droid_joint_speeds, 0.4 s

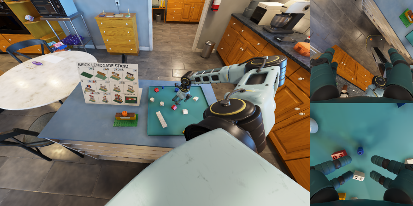R joints 49 93 -83 99 -94 55 -73, 336 -505 40, 0 0 -100, -15 -99 0, 34, tips 19 -25 110, 19 25 109, -19 25 109, -19 -25 109. L joints 2 136 27 86 139 -113 108, 355 353 565, 0 0 -100, 0 -100 0, 112, tips 19 66 131, 19 -66 131, -19 -66 131, -19 66 131. Torso joints 804. Base. Head -41 52. Camera 108 -50 646, 46 -40 -79, -66 -75 0

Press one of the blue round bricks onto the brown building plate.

[-0.01, -0.02, -0.01, -0.01, -0.01, -0.02, 0.01, 0.79, 0.000, 0.026, 0.001, 0.000, -0.027, 0.000, 0.000, -0.026, 0.000, 0.000, 0.026, 0.001, 0.00, 0.00, 0.00, 0.00, 0.00, 0.00, 0.00, 0.00, 0.000, 0.000, 0.000, 0.000, 0.000, 0.000, 0.000, 0.000, 0.000, 0.000, 0.000, 0.000, 0.000, 0.000, 0.000, 0.000, 0.00, 0.00]
